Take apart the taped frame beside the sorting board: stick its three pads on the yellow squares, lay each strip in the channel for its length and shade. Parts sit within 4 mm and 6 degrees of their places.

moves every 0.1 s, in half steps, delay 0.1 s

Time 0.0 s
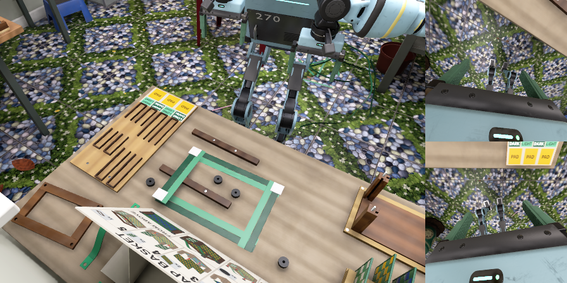C551 R508629454500600499406501533110e445587497 L573640423500600499406500533110e648599421

hold
R500494500e499512492 L500494500e497510497
R500480500e497528480 L500480500e492520494
R500466500e502528474 L500464500e489514493
R502452499498500501500e507516477 L500452500498500501500e487504498
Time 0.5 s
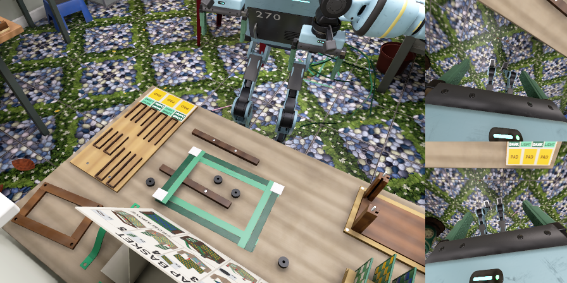C551 R508626454500600499406501533110e445590495 L573637423500600499406500533110e647601421

R501450502e510508480 L500450500e487496498
R501458502e508498487 L501458502e489490499
R500468500e507494491 L500468500e492486503
R499464498e509490490 L500466500e492484503
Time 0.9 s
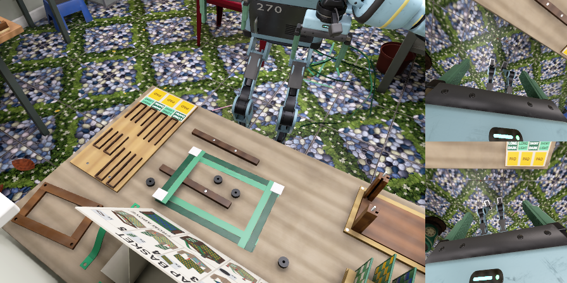C551 R508616454500600498406501533110e446591491 L573627423500600498406500533110e645600420

R499458498e511488490 L500458500e491480503
R500462500e511490490 L500462500e489484504
R500474500e508490497 L500474500502500499500e493488505
R499490498502500499500e503492501 L499490498e495498504
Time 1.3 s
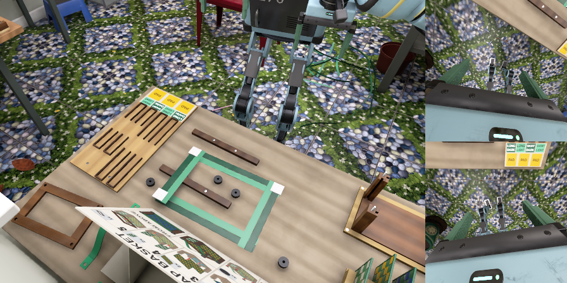C551 R508608454500600498406501533110e448589489 L573619423500600498406500533110e643596421

R500502500 L499502498e494506502
hold
hold
hold
B502501499
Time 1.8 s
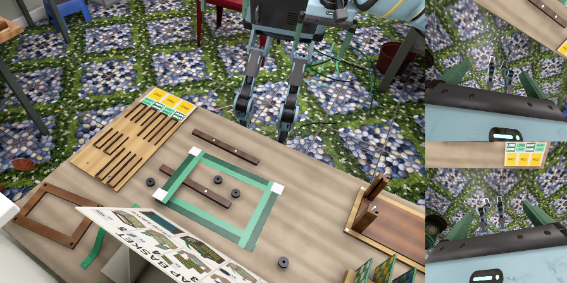C551 R508608454500600499406501533110e449588489 L573619423500600499406500533110e642597421

B508505496
B517510492
B527516487
B537521483
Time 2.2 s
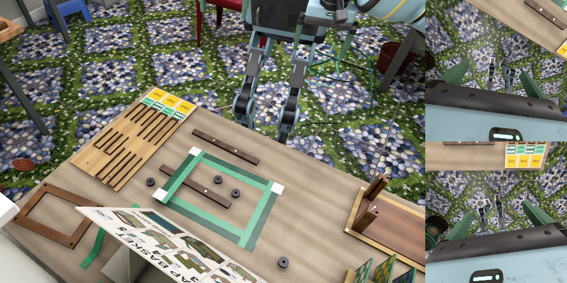C551 R508608451500600499406501535110e449588487 L572618418500600499406501535110e641596417

B544525480
B550528477
B554531474
R501500497 B558532473
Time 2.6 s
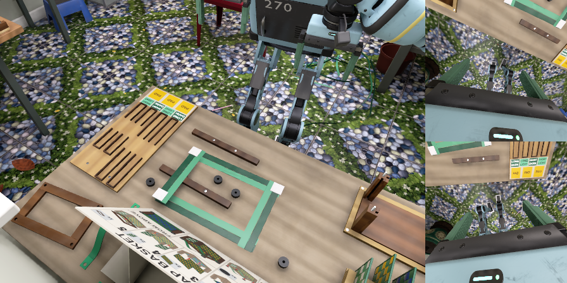C551 R506608432500600499409501541110e449588474 L568618396500600499409501540110e638596393

B559533472
B558533473
B555531474
B551529476
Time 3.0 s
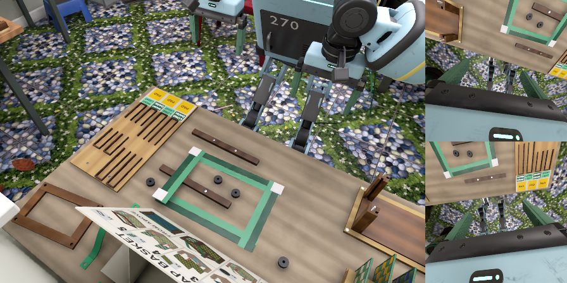C551 R502608409500600499412501548110e449588456 L561619368500600499412500548110e630596359

B546526478
B539522481
B531517485
B521512490
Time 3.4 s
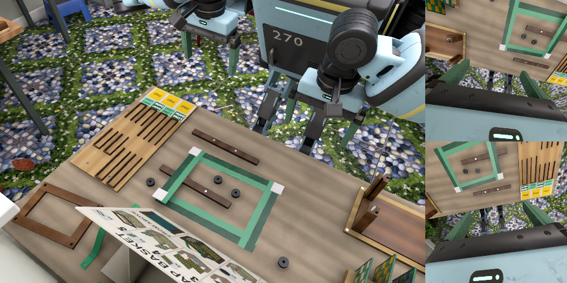C551 R498608392500600499416501554110e448588441 L553619348500600499415500553110e622596333

B512507494
hold
hold
hold
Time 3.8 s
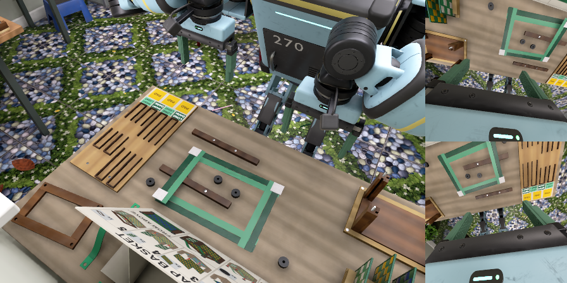C551 R497608389500600499416501555110e447588437 L552619343500600499416500555110e619596325

hold
hold
E500501
E500515
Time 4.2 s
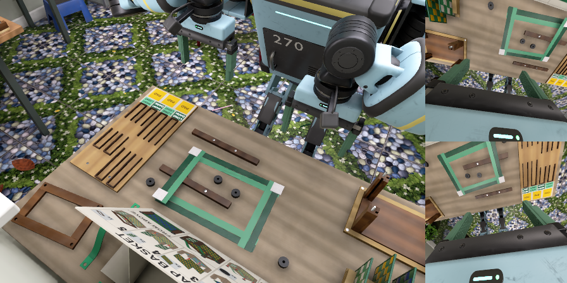C551 R497608389500600499416501555110e447588437 L552619344500600499416500555110e619596326

E500539
E500560
E500562
E500543
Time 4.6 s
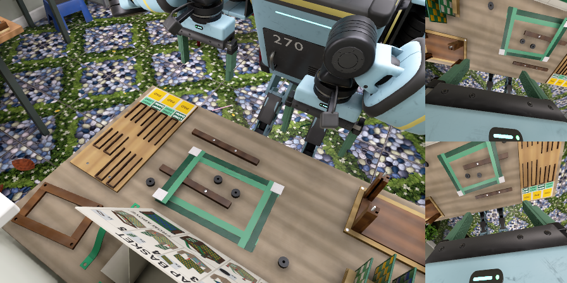C551 R497608389500600499416501555110e447588437 L552619344500600499416500555110e619596326

hold
hold
hold
hold
hold
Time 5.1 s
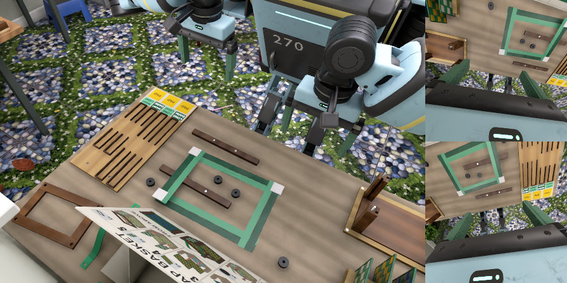C551 R497608389500600499416501555110e447588437 L552619344500600499416500555110e619596325

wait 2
R503500501
R507502500500502496500
R513504499500504493500
R519506500501506487500
R526506500501508483500e498504504
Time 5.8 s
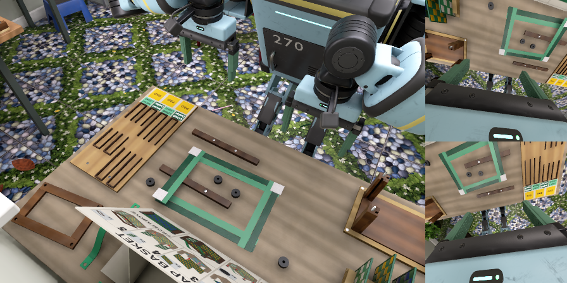C551 R499608389504600499418504557110e447588437 L552619344500600499416500555110e619596325

R533506500503510479500e498504504
R540504503504512476500e500510500
R547504503506514472500e498514501
R552502502507518470500e496512505
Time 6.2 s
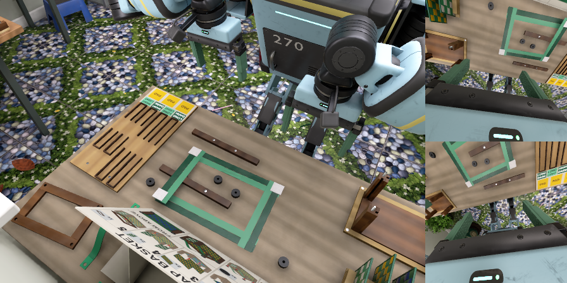C551 R506610389520598500424515563110e447590437 L552619344500600499416500555110e619596325

R556496502510520465500e496514505
R562492503513522461500e498516504
R566486503515526457500e495518508
R567478504520528454500e495520508
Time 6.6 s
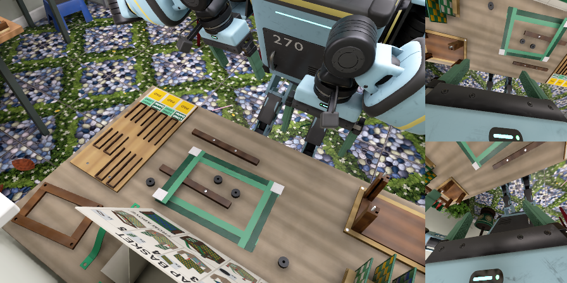C551 R519609390545589503441528575110e446593438 L552618344500600499416500555110e619596325

R567468504525530450500e497524507
R565458501531532449500e497524507
R562450496537534447500e497522507
R556444490542536444500e497526509
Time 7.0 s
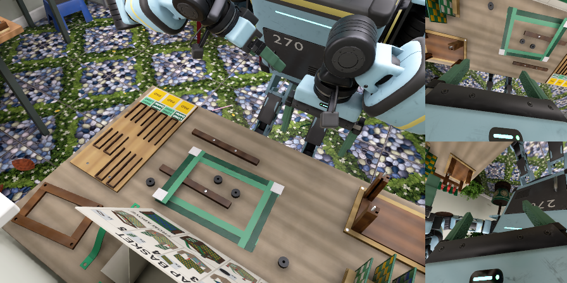C551 R533601390575566504471527592110e446597439 L552619344500600499416500555110e619596325

R548436486547536444500e497528509
R537428481553536442500e496528512
R525426472559534440500e498528511
R511424462564534437500e499528510
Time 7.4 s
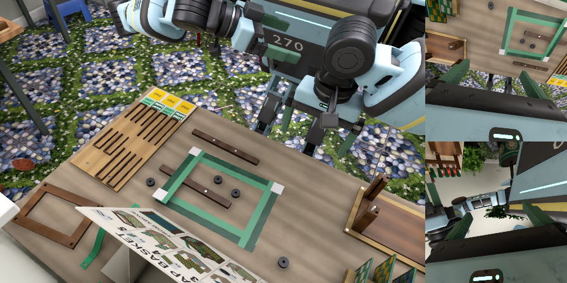C551 R543587386596528498503496600110e445602441 L552619344500600499416500555110e619596325

R496428450569534437500e497530514
R484432442573530436500e499526510
R471442433577528436500e497524514
R458458425582528435500e499520513
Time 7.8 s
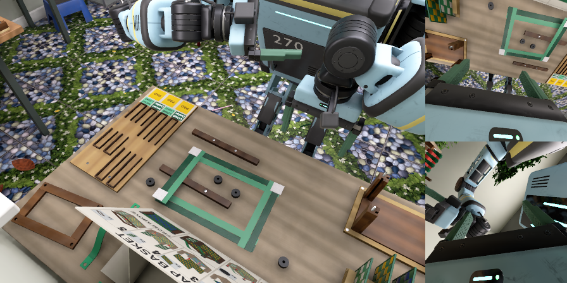C551 R541571375597487479510443582110e445607443 L552619344500600499416500555110e619596325

R449472421582526435500e497516514
R444490417584524434500e498512511
R440512415585522436500
R437534417586524437500
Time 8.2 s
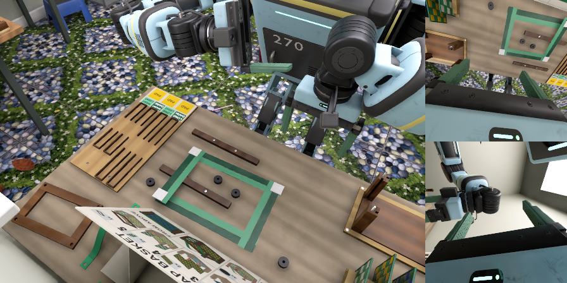C551 R530567358578467447483407533110e444611446 L552619344500600499416500555110e619596325

R437554421587524439500
R438574430585526440500
R440590441585528443500
R444606453585528447500
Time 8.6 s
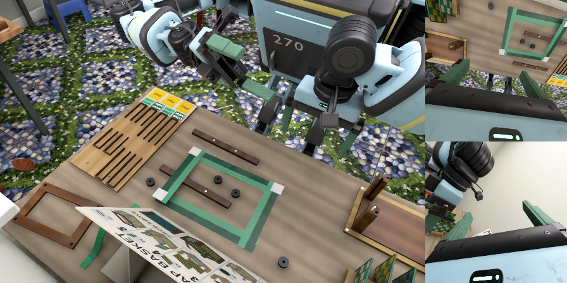C551 R516580342552480417442421482110e443611447 L552619344500600499416500555110e619596326

R447616470584530450500
R449624488582534454500e493480507
R452628507578536459500e494478506
R456624524576538463500e494480506
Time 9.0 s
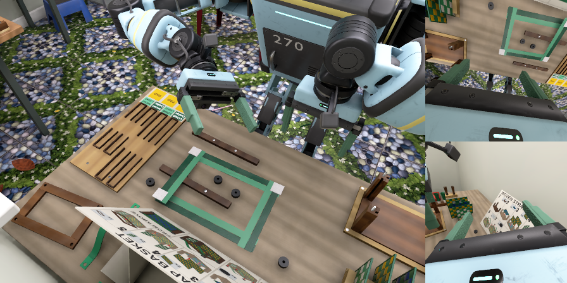C551 R505605337531520407413467464110e442608448 L552619344500600499416500555110e619596325

R459622540575538468500e496482505
R464614554571538473500e496482505
R467604564567538478500e497482502
R471592573565538482500e497484502
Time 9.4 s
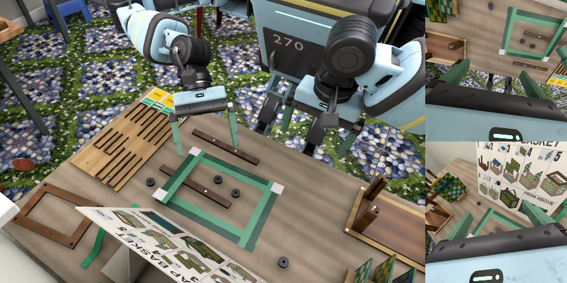C551 R497630347516561422401505484110e441604450 L552619344500600499416500555110e619596326

R474580578560536485500e496486505
R477568582555534489500e498486504
R479558582552532492500e500488500
R482544579547528496500e500488500
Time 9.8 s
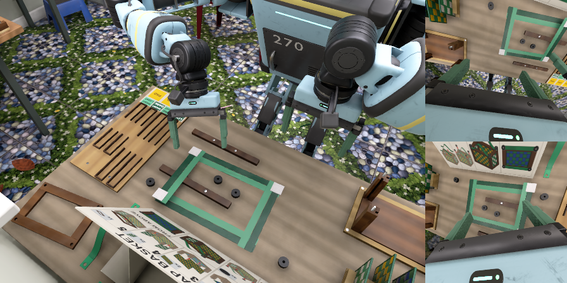C551 R491647364507587452403517516110e441601451 L552619344500600499416500555110e619596325

R484536575544526498500e498490501
R485528569538522499500e498492504
R488520563533520500500e499494503
R491514556530516502500e500492500
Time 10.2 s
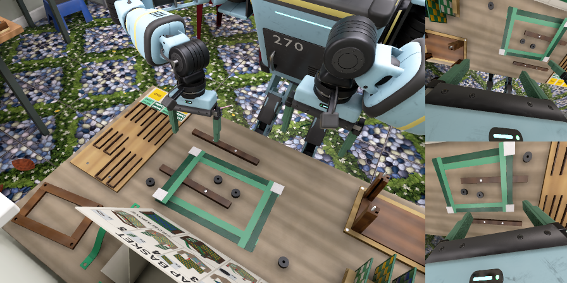C551 R488654380502598479408510538110e440599452 L552619344500600499416500555110e619597325

R494510547525514503500
R495506537520510501500
R494504528514508500500
R496502519510506501500
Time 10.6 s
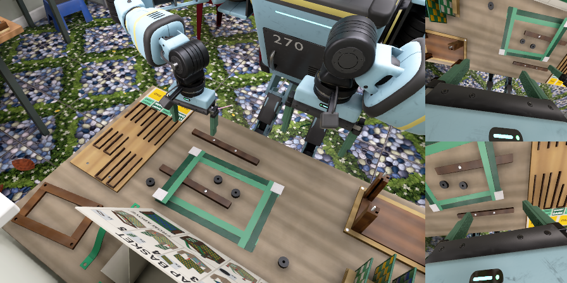C551 R487657389500600496412502548110e440598452 L552619344500600499416500555110e619596326

R499500510
R501500502503500501500
R500500500
hold
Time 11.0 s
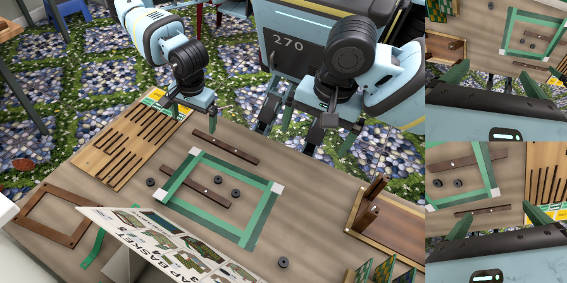C551 R486657391500600500413500549110e440598452 L552619344500600499416500555110e619596326

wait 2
L499502503
L495504508506498501500
L493506514511494502500
L490506521514492503500e500504500
L488508529518490505500e500504500
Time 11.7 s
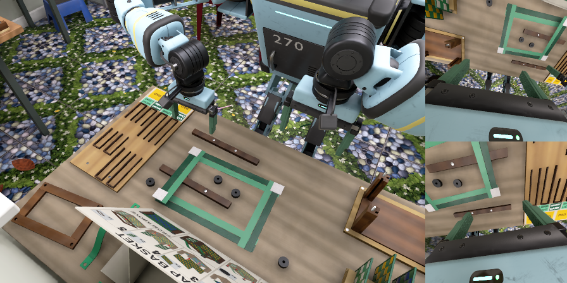C551 R486657391500600500413500549110e440598452 L551619345499600503415497553110e618597326

L483508537522488505500e500508500
L482508542528484503500e500512500
L479506552534480504500e498514501
L478504557540476503500e503520501
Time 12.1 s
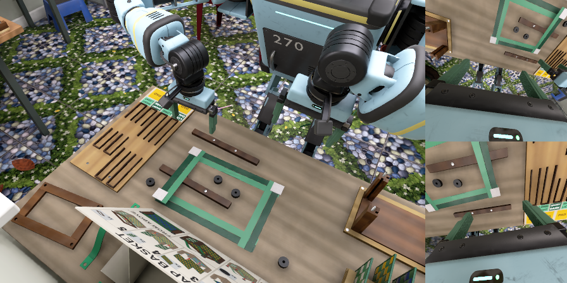C551 R486657391500600500413500549110e440598452 L547621353495598519411487543110e618599326

L475496561543474501500e501518502
L473490565548470497500e497520502
L470482567555466493500e497522502
L467474567560464490500e501526502
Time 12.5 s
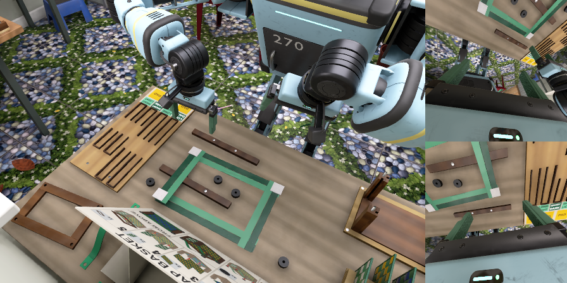C551 R486657391500600500413500549110e440598452 L542621366488588546405477519110e618603326

L465462563565460487500e502526503
L463452557570458479500e502528503
L458444546575458473500e505528504
L453436535583458466500e502532506
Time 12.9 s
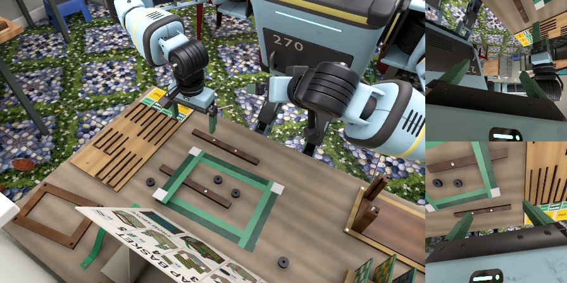C551 R486657391500600500413500549110e440598452 L535613380477560577403488481110e618608326

L450430518585458459500e502532506
L444430498590458451500e503534508
L438432478596460445500e503536508
L434440457601464442500e504536509
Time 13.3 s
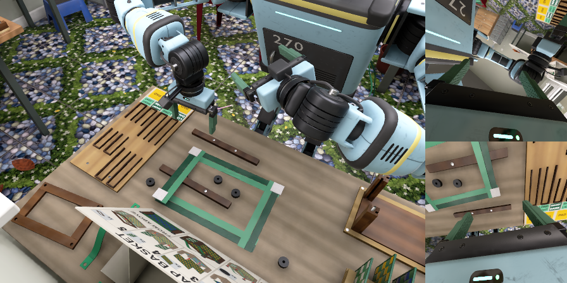C551 R486657391500600500413500549110e440598452 L524599384461515591417537458110e618614328

L429456434606468439500e504538509
L429472415611472436500
L427496402615474431500
L433518400613480432500
